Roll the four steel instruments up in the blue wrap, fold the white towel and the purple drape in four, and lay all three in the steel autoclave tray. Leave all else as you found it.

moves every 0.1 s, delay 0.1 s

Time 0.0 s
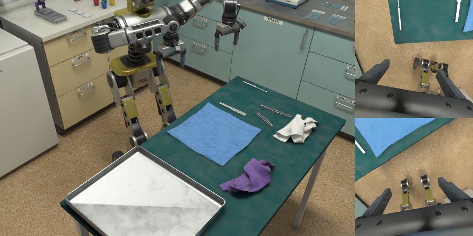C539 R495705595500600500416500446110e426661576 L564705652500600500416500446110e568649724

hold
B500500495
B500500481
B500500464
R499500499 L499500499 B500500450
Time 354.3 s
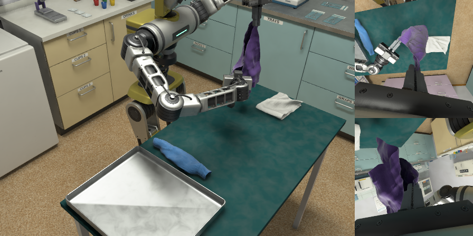C539 R562695569507528596400497509002e493673484 L579644578508598485585501553002e588616652

R489489482491504501500 L495501498501483502500
R490489483490505501500 L495501498501483502500
R490490483490505501500 L496501499502484501500
R490490482490505501500 L496501499502484501500
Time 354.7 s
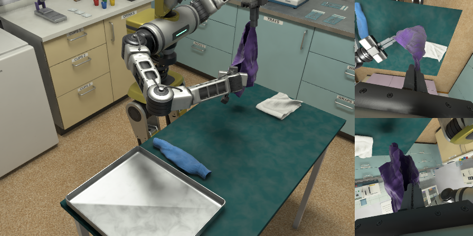C539 R557690562514542590401497517002e485663479 L577644577509599489569502573002e587613650

R490489482490505501500 L495501498501484501500
R490489483490505502500e483475494 L495501498501484501500e495492496
R489490483490505502500e483476495 L496501498501484501500e494492496
R489490483490505501500e482479497 L495501498501484501500e496493495
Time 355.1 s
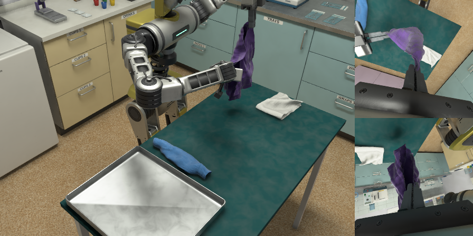C539 R553685554519556581403498525002e477652476 L575645577510599493548501587002e585610648

R489490483491505501500 L495503498501484501500e497495495
R489491485491505502500 L495504499501484501500e497495496
R489493487490505503500 L495507500500484502500e498497498
R488494489489505505500 L494509500499484503500e499499500
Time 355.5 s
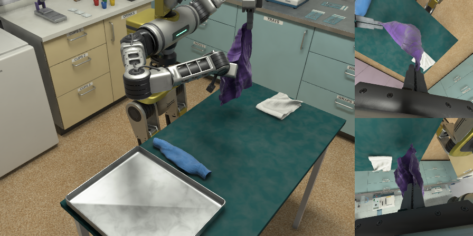C539 R548681547524567570406500533002e469644475 L573646576510599497525500597002e583608646

R487495491490505506500 L494512500499484503500e500501501
R487496491490505506500 L494513500499484503500e500501502
R487497491490505506500 L494513500499484504500e501501502
R487496492490505506500 L494513501499484504500e501501502
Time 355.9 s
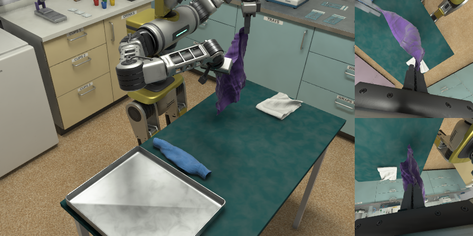C539 R542679542522579556409497540002e466638476 L570652576506600498500502600002e584609647

R487496492490505505500 L494514501499484503500e500501502
R486497492490505505500 L494514500499484503500
R486496492490505506500 L493513500499484503500
R487496492490505506500 L494513500499484503500
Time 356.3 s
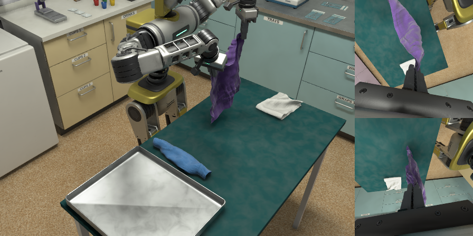C539 R535677539519589542412496548002e464632478 L567658576501600497475503597002e584609648

R487497492489505506500 L494513501499484503500
R487497492489505506500 L494513501499484503500
R487496492490505506500 L493514500499484503500e499499502
R487496492490505506500 L494514500499484503500e498498502
